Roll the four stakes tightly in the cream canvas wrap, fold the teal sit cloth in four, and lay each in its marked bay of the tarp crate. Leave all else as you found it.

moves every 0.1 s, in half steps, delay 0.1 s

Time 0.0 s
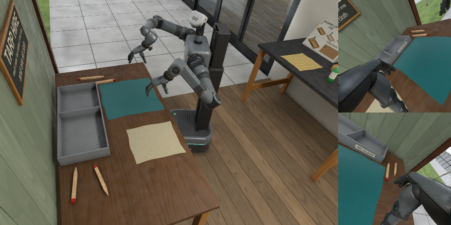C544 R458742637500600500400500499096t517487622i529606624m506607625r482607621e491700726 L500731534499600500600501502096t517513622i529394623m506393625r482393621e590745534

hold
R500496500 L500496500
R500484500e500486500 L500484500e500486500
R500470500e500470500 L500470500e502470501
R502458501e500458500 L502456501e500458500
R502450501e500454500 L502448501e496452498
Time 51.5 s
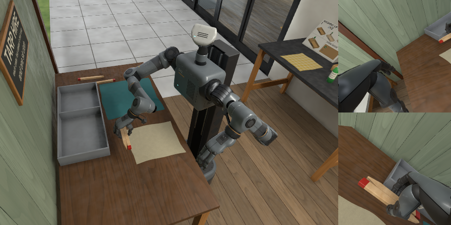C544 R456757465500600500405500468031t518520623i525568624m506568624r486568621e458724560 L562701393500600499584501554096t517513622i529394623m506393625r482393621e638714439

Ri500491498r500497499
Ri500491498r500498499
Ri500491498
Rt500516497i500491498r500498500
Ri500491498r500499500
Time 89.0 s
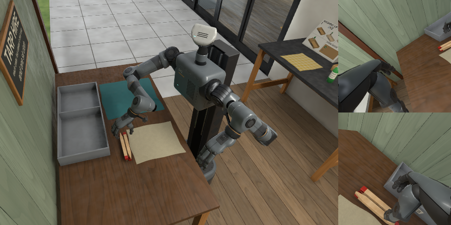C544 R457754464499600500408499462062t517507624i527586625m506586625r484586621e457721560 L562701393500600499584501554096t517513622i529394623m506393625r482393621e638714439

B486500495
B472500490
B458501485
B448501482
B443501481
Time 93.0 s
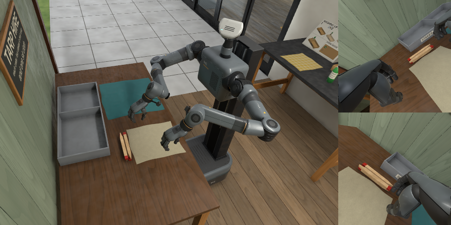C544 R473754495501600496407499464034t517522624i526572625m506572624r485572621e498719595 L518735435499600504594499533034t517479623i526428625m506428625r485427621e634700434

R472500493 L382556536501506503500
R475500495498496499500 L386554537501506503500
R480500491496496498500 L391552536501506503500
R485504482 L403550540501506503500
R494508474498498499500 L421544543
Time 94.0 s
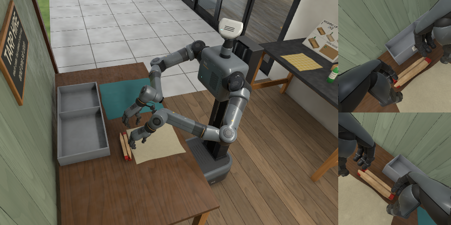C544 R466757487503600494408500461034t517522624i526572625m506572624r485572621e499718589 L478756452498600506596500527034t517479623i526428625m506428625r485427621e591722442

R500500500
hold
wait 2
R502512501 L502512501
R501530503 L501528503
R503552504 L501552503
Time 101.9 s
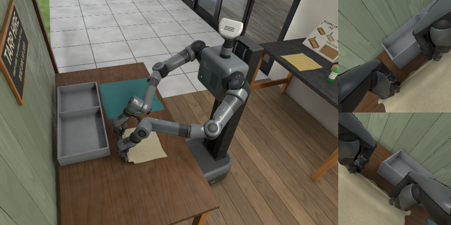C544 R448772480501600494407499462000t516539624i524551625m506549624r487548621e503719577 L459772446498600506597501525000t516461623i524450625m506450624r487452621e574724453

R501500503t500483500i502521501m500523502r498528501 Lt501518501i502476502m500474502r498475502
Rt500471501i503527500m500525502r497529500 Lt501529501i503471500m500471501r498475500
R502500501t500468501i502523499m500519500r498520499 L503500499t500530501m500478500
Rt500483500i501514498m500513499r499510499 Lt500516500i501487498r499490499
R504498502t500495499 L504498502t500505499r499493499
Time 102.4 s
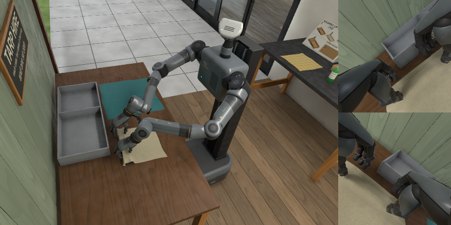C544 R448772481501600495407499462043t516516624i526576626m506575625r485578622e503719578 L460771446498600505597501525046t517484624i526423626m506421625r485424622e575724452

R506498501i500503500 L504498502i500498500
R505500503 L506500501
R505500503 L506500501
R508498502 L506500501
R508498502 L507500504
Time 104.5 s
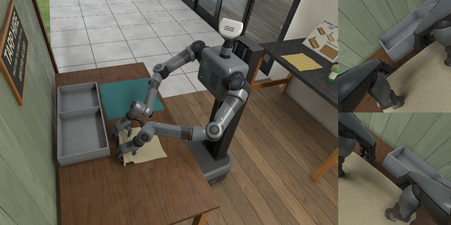C544 R451780482502600494407499462054t517512623i527582625m506582624r484582621e504723579 L462780447497600506597501525054t517489623i527418625m506418625r484417621e578728452

Rt500504500i500497500m500497500r500497500 Lt500496501i500502500m500503500r500503500
Rt500506500i500495500m500495500r500495500 L500498500500502500500t500494501i500505500m500505500r500505500
R500500500500502500500i500495500r500495500 Lt500494500m500505499
Rt500504500i500495500m500495500r500494500 Lt500496500i500505500m500506500r500505500
Rt500503500i500495500m500495500r501494500 L502500501t500496500i499506500m500505500r500505500
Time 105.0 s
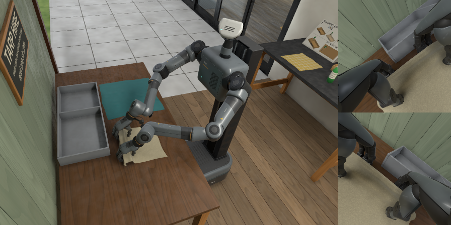C544 R451780482502600494407499463045t517516623i526578625m506578624r485578621e504723579 L462780447498600506597501524045t517484624i526422625m506422625r485422621e577727452

Rt500503500i500495500m500495500r501494499 Lt500496500i499506499m500505500r500505500
Rt500503500i500495500m500495500r501494499 Lt500496500i499507500m500505500r500505500
Rt500503500i500495500m500495500r501494500 L500500500t500495500i499506500m500505500r500505500
Rt500503500i500495500m500495500 Lm500505500r500505500
Rt500504500i499494500m500495500r500495500 Lt500494499i499508499m500505500r500505500
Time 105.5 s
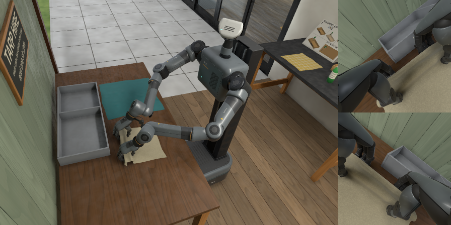C544 R451780482502600494407499463035t517520623i526572625m506570624r486568621e504723579 L462780447498600506597501524035t517481624i526428625m506430625r485429621e578727452

Ri499494499m500495500r501494500 Lt500498499i499509499m500506500r500505500
Rt500501500i499493499m500495500r501494500 Li500504499m500506499r500505500
Ri499493499m500495500r501494500 Lm500507499r500505500
Rm500494500r501493499 Lt500497499m500507499r500505500
Ri499494500m500494500r501493499 Lt500497500r501506500
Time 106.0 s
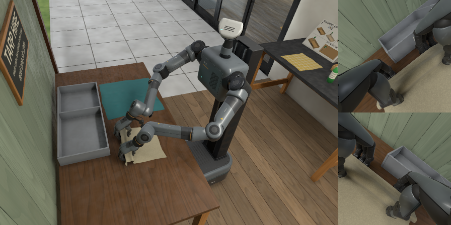C544 R451780482502600494407499463033t516516624i525567625m506564625r486562622e504723579 L462780447498600506597501524034t517484624i525431625m506435625r486436621e577727452

Rt501504500i499494500m500494500r501493499 Lm500502499r500504500
Ri499493499m500493499r501493499 Lt500489499i500504499m500503498
Ri499491499m500492499r501493499 Lt501482498i499507499m500505498
Rm500492499r501493499 Lt501478496i499509498m500506498r500504498
Ri499491499m500497498r501492499 Lr500505498
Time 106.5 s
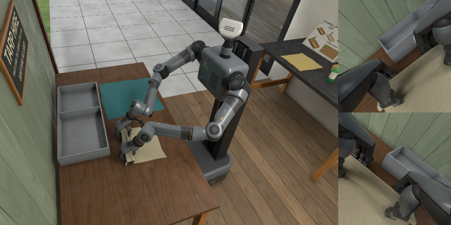C544 R451780482502600494407499463032t517512624i525563626m506559626r487556622e504723579 L462780447498600506597501524034t517485624i525433625m506437625r486438622e577727452

Rt500514499i499493498m500496498r500496499 Lm500507497
Rt501521498i499491497m500494497r500495498 Lt502478496r500505498
Rt501527496i499488495m500493497
R501500498t501523497i499490496m500494497
R501494498t501523497 L500492500r500504499
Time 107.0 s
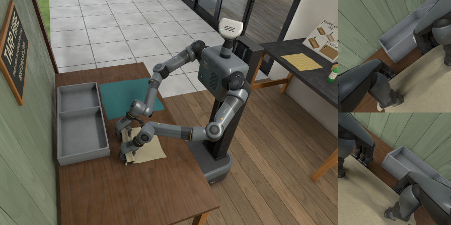C544 R451780482502600494407499463031t517510624i525560626m506557626r487554623e504723579 L462780447498600506597501523033t516485624i525433625m506437625r486438622e578727452

R500484500 L500482500
R500464500t501524497 L497464501i499509497
R498448499i499489497 L497450501
R490434497500498500500m500493497 L492434498
R484426496i499489496 L484422496500498500500
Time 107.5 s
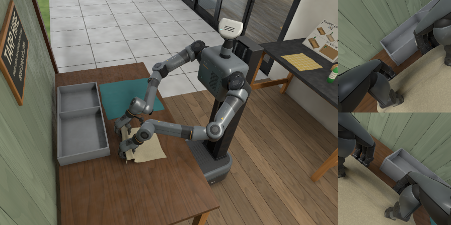C544 R451773482502600494407499463031t517511624i525561625m506557625r487554622e503721580 L462773447498600506597501524033t516485624i525434625m506437625r486438622e578725451

R475414491t501525496i499488496m500492497r500495498 L474412493
R467406489t501526496e488448480 L469406490
R466402488r500495498e491442475 L467402489
R466404488e497444473 L468404492
R467410489 L468410492i499509498r500504499
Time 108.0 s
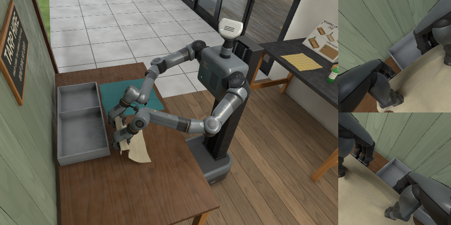C544 R443750479502600494407500462031t517511624i525561626m506557626r487553622e500709575 L455750445498600506597501524033t517485624i525434624m506437625r486439622e570715451

R472418489 L471418491
R479428493 L478426495
R490440497 L489440499
R513464505i499488496 L513464505m500507498
R534490509 L534490512
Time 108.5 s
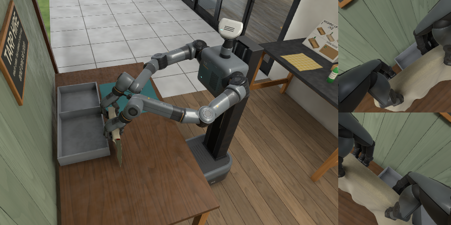C544 R437729477502600494407500462031t516511624i525560626m506557626r487553622e501697569 L449729443498600506597501524033t517484624i525433625m506437625r486441621e561703455

R551514515 L552512517e552526460
R563528519 L562526520i499510497r500503499
R570538523t502526496e487534552 L569538524
R573542524 L572542526
R575544525 L574544527
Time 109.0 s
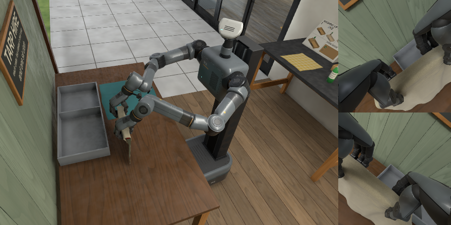C544 R450733481501600494407499462031t516511624i525560626m506557626r487553622e497704579 L463732447497600506597502525033t517484624i525433625m506437625r486441621e575710445

R573546524i499488496 L574546527
R573552524 L573550524
R570558523 L569554524
R568566522 L567564523
R566568521 L564568521
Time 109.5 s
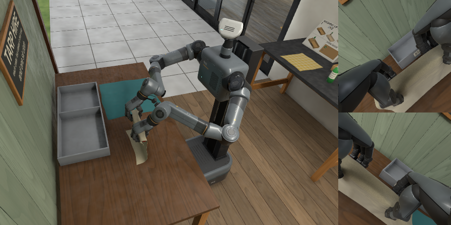C544 R469745488501600494407499462031t516511624i525560625m506557626r487553622e497714589 L482745453497600506597502525033t517484624i525433625m506437625r486442621e594719440

R567574523e512538525 L564570521e564520496
R565574522 L563568523e563516498
R564572521500500500500 L563568523
R562566520 L559566521
R557560518 L554558518
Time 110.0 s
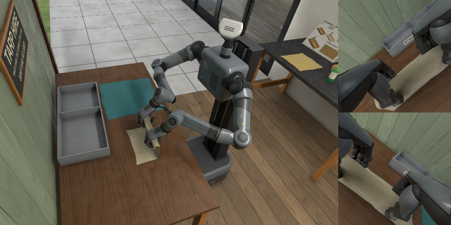C544 R486764493501600494407499462031t516511624i525560625m506557626r487553622e501725596 L499764459497600505597502525033t517484624i525433625m506437625r486442621e612726439

R550552516 L549550518501500498500
R544540515 L542538514
R539534512 L538532514
R531524510e507510504 L531522510
R526518507e504504502 L523516508
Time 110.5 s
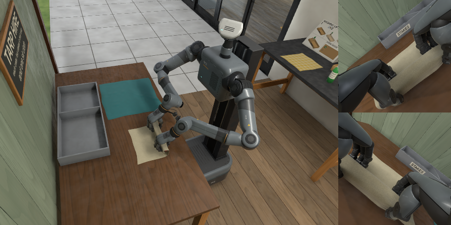C544 R499777498501600494407499462031t516511624i525560625m506557626r487553622e505733599 L512777463497600505597501525033t517484624i525433625m506437625r486442621e625729441

R516510504 L513510505
R510506503 L508506502
hold
hold
hold
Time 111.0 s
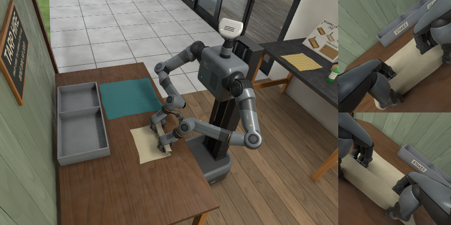C544 R503780499502600494407499462031t516511624i525560625m506558626r487553622e506733600 L516779464498600506597501525033t517484624i525433625m506437625r486442621e628729442

Rt502524497i499491497m500494497r500498498 L502498501t501480497i499508498m500505498r500500499
R502500501t501516498i500502499m500505499r499508500 L504498502t501488498i500500499m500496499r499492501
R505500503t501507500i501515500m500513499r498524501 Lt500498500i501491500m500487500r499484501
R505498503t500502499i502517499m500516498r498525500 L502498501t500502500i501490500m500486500r499487500
R505498503t500498500i501514499m500518499r498517498 L504498502t500505500i501491500m500488500r499489499
R505496503m500511500 L504496500i500495500m500495500r499492499
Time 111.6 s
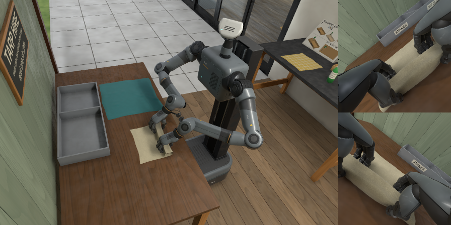C544 R504779499502600494407499462040t517517624i526575625m506572624r485576622e506734600 L516779465498600506597501525043t517483624i526424625m506424625r485427621e628729442

R507488504i500502500m500504500r500502499 L504488500i500499500
R505478503 L502478501
R498466499 L498466499
R489456496i500499500 L489456496
R469452490 L467452489
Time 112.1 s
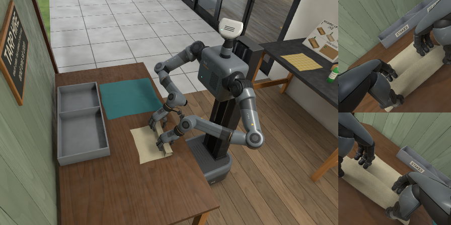C544 R505774500501600494407499462048t517514624i527579625m506579624r485579621e506733600 L516773465498600506597501525049t517486623i526421625m506421625r484421621e629726441

R446454482 L443454482
R419456473e479462484 L417458472
R399460467501500498500e478458479 L399460467
R399464467e484464475 L401464468
R412468470e488470475 L411468471500500500500
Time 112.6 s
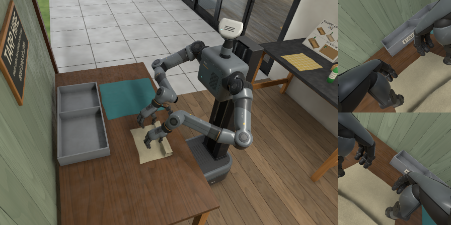C544 R485762493502600495407500462048t517514624i526579625m506579624r485579621e501725596 L497761458498600506597500525049t517486623i526421625m506421625r484421621e612725439

R436474479e493476480 L434476479
R459484487e496486486 L457484488
R482492492e498494495 L481492494
hold
hold
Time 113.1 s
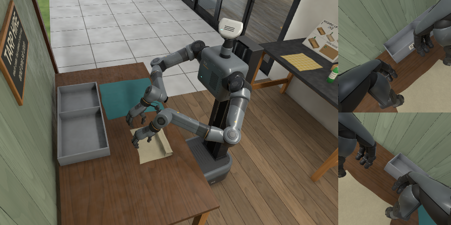C544 R472757489502600495407500462048t517514624i526579625m506579624r485579621e499719591 L484757454499600506597500525049t517486623i526421625m506421625r484420621e597723441

hold
hold
hold
hold
R500514500t500505500i500495500m500495500r500495500 L502514501t500494500i499505500m500506500r500505500
R500530500 L502530501
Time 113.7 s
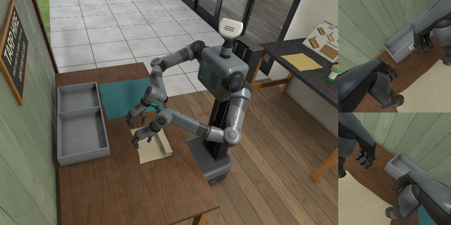C544 R472757489502600494407500462048t517514624i526579625m506579624r485579621e499720591 L484757454498600506597500525048t517486623i526421625m506421625r484421621e597723441

R498552499t500505500i500495500m500495500r500495500 L504552502i499505500m500506500
R497568501t500501500i500499500m500500501r500496500 L504566502t500499500i500502500m500501500r500504500
R497570501t500505499i500497499m500499500 L503568499t500494499i500504499m500502499
R500560500t500502500i500498500m500498500r500499500e509518500 L502560501t500501500i500501500
R500546500t500504500i500497500e507512499 L502548501t500495499i500504499m500502499
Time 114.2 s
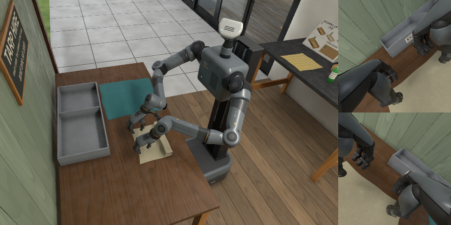C544 R472773489502600495407500462036t517521623i526572624m506574625r485572621e502725591 L484772454498600506597500525034t517478623i526428624m506428624r485428621e599729443

R500536500t501509498i500495499m500496499e507510499 L502536501t500500501i500499500m500500501
R502524501t500499500i500501500m500499500 L502524501i500499500
R502516501i500502500 L502514501m500499500
Ri500503501 L500506500t500501500
Rm500501500
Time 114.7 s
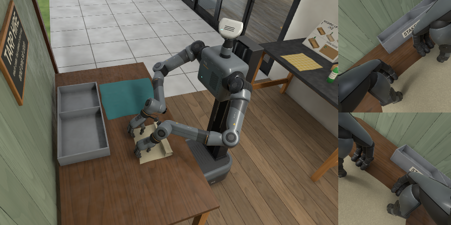C544 R472781489502600495407500462032t517522623i526571624m506571624r485572621e503728591 L485780454498600506597500525034t517478624i526428624m506428625r485428621e599732445

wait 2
R500500500
R500502500 L500502500
R500506500 L500506500
R500508500 L500508500
R500510500 L500508500
L500510500m500500501
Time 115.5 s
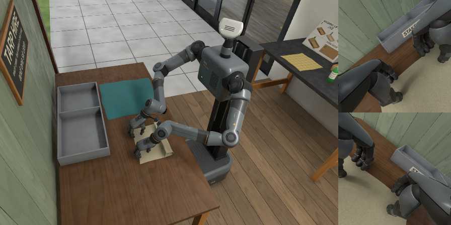C544 R472781489502600494407499462034t517521624i526572625m506572624r485572621e504728591 L485781454498600506597501525034t517479624i526428624m506428624r485428621e599732445

hold
Rm500501501 Lt500499500
R500510500t500501500 Lm500499501
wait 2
Rt500505500i499494500m500496501r500495500 Lt500494500i500504500m500504501r500504500
L502512501501502498500
R500512500501502498500t500505500i499494500m500496500r500495500 Lt500494500i500504500m500504500r500504500
Rt500505500i499494500m500495500r500495500 Lt500495499i500504500m500504500r500504500
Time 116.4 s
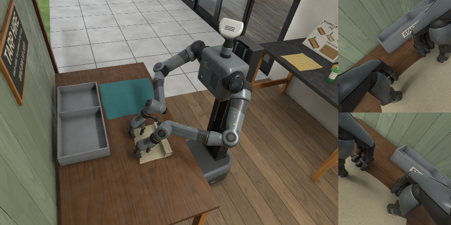C544 R472781488501600494407499462028t516524624i525568625m506569624r485569621e504728591 L484780454497600506597501524028t517476624i526431624m506431624r485431621e599732445

Ri499494500r500496500 Lt500495499i500504500m500504500r500504500
Rt501505500i499493500m500496501r500495500 L498510499t500495500i500504500m500504501r500504500
Rt501505500i499493500m500496501r500495500 L498510499i500504500m500503501r500504500
R497510501t501506500i499493500m500496501r500495500 Lt500496500i500504500m500504501r500504500
Rt501506500i499493499m500495500r500495500 L501512498t500494499i500505500m500504500r500504500
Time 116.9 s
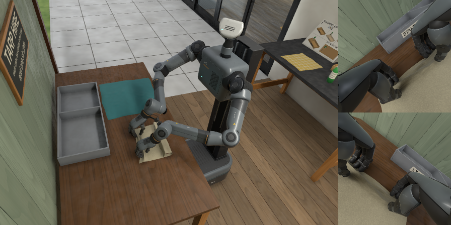C544 R472781488502600494407500463015t516529624i525559625m506562624r486562621e504728590 L485781455498600506597501524018t517471624i525437625m506438624r486437621e599732445

Rt500506500i499492499m500495500r500495500 Lt500493499i500505500m500504500r500504500
Rt500506500i499493499m500495500r500495500 Lt500494500i500505500m500504501r500504500
R496512503t500507499m500495500r500495500 Li500505500m500503501r500504500
Rt500508499m500495500r500495500 Lt500495500i500505500m500504501r500504500
Rt500503499m500495500r500495500 Lt500493499i500505500m500504500r500504500
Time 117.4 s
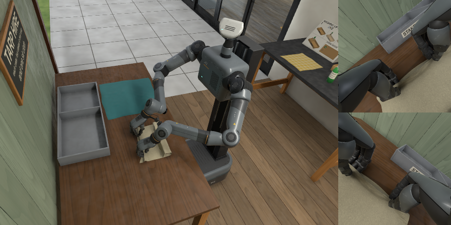C544 R473781488502600494407500463001t516535624i524549625m506554624r487554621e504728590 L485780455498600506597501524006t516466624i524444625m506445624r487443621e599732445

Rm500495500r500495500 Lt500492499i499505499m500504500r500504500
Rt501510497i500496498m500499499 Li500506499m500504500r500504500
Rt503526490i499487494m500496497 Lt501493499m500504500r500504500
Rt506539481i498480490m500493495 L499512497t501489496i500505498m500502499r500505500
Rt507541477i498476487m500491494 Lt504473489i499514494m500506497
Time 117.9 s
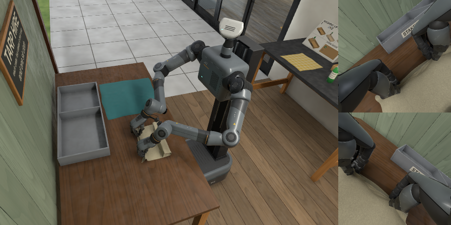C544 R473781488502600494407500463000t516537624i524550625m506550624r487548621e504728590 L485780455498600506597501524000t516464625i524449625m506450625r487449621e599732445

Lt506459479i498522489m500510494
Rt507539478 Lt507457476i498525487m500512493
L499510497
Ri498475487
hold
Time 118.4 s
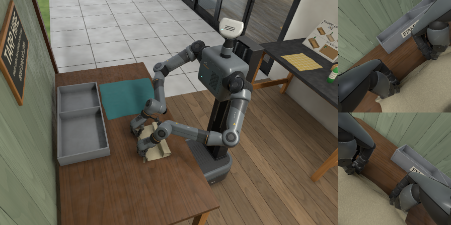C544 R473781488502600494407500463000t516539623i524551625m506551624r487548621e504728590 L485781455498600506597501524000t515462624i524450625m506450624r487453621e599732445

Lm500512494
R496508503m500489494 L501506498
R500500504 L504500500
R506488506 L511490501
R513474509501500503500 L517474502500498500500
R519462511 L524460506
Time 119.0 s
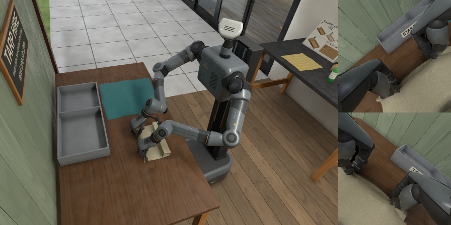C544 R473779489502600494407500463000t516540623i524550625m506551624r487548621e504728591 L486779455498600506597500524000t516461624i524449625m506449624r487453621e600732445

R525454512 L529456509
R530448512 L531452510
R536444513 L534448509
R543446517e491486513 L542448512500500500500
R551452519 L551454515
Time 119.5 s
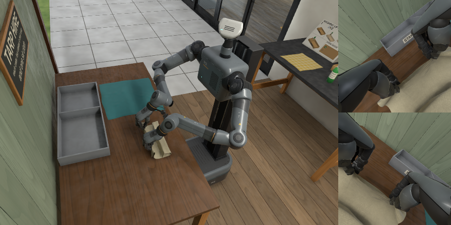C544 R482766492501600494407499463000t516540623i524550625m506551624r487547621e502726594 L494766458497600506597501525000t516461624i524449625m506449625r487453621e607728441

R559462521 L558462518
R565472522 L563472519
R565484522501498498500 L563484519500500496500
R565496522503498495500e504508505 L563494519501500494500
R559508521504500493500 L558504518502500492500
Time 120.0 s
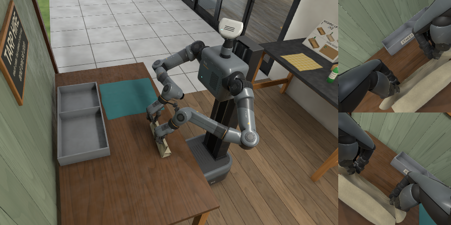C544 R499758497502600494407499462000t516540623i524550625m506551624r487547621e502727597 L510759463498600506597500525000t516461624i524449625m506449625r487453621e619724438

R554516518504500493500 L553514516502500492500
R548524517504500493500 L545522513502500492500
R538532514504498493500 L537528511502502492500
R533536511504498493500 L532532508500502491500
R527538508503500495500 L527532508501500494500
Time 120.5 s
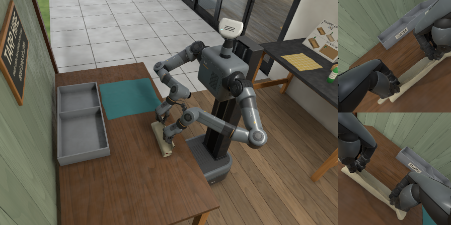C544 R512763502508600497408506462000t516540623i524550625m506551624r487547621e504731598 L522763467505600508597493524000t516461624i524449625m506449625r487453621e629721439

R521538507503500495500 L522532505500500496500
R515536506 L515532502500500496500
R507534504e502506505 L509526500500500496500
R501532503501500498500 L506520501e501498498
R497526501 L503512499501500498500e501496498
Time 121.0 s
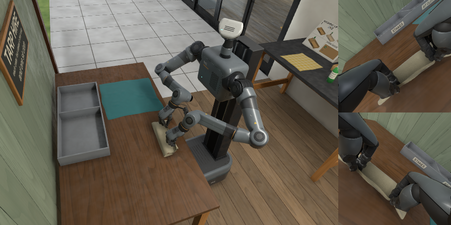C544 R516772503511599498408509462000t516540623i524550625m506551624r487547621e507735599 L527771469509599508596489524000t516461624i524449625m506449625r487453621e632723440

R497518501501500498500 L501502498
R497512501 L503498499
hold
hold
hold
R501502503t506534482i498479490m500492496r500503500 Lt506463481i498520490m500509495r500497501
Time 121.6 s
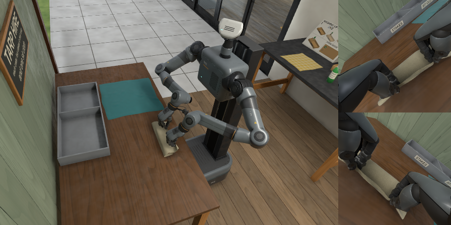C544 R516776503512599498408511462000t516540623i524550625m506551624r487547621e507735600 L527772469509599509596489524000t516461624i524449625m506449625r487453621e632722440

R503502504t503513494i500497498m500506500r499508500 L504498497t503485493i500501499m500495499r499491501
R504502505t501486501i502518501m500520501r498527502 L507498499t501513500i502482500m500484500r498475501
R505498503t501475501i502524500m500524500r498527500 L509496500t501524500i502475500m500480500r498474500
R508488502m500521500r498519499 L510486503t501528501i502479499m500483500
R510474503t500486500i501513499m500514500 L510474503t500515500i501488499m500487500r499492499
